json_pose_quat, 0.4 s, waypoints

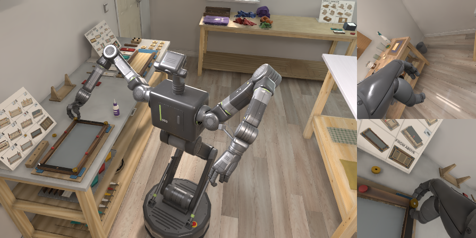R 201 -659 58, 0 0 -100, 11 -99 0, 29, tips 12 25 124, 24 69 125, 6 69 125, -10 41 58, -22 41 53. L 331 393 271, 0 0 -100, -95 30 0, 46, tips 15 -16 124, 24 -77 125, 6 -77 125, -10 -40 66, -22 -39 60. Base. Camera 1015 607 1119, -68 -40 -62, -52 85 1
{"right": {"position": [0.201, -0.659, 0.058], "rotation": [0.000, 0.998, 0.056, 0.000], "gripper": 0.029, "thumb": [0.012, 0.025, 0.124], "index": [0.024, 0.069, 0.125], "middle": [0.006, 0.069, 0.125], "ring": [-0.010, 0.041, 0.058], "little": [-0.022, 0.041, 0.053]}, "left": {"position": [0.331, 0.393, 0.271], "rotation": [0.001, 0.592, -0.806, 0.001], "gripper": 0.046, "thumb": [0.015, -0.016, 0.124], "index": [0.024, -0.077, 0.125], "middle": [0.006, -0.077, 0.125], "ring": [-0.010, -0.040, 0.066], "little": [-0.022, -0.039, 0.060]}, "base": [0.000, 0.000, 0.000]}

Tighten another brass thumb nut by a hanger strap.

{"right": {"rotation": [0.001, 0.903, 0.429, 0.001], "gripper": 0.032, "thumb": [0.015, 0.023, 0.124], "middle": [0.006, 0.070, 0.125], "ring": [-0.010, 0.041, 0.065], "little": [-0.021, 0.039, 0.058]}, "left": {"position": [0.331, 0.393, 0.272], "index": [0.024, -0.076, 0.125], "little": [-0.021, -0.039, 0.059]}}
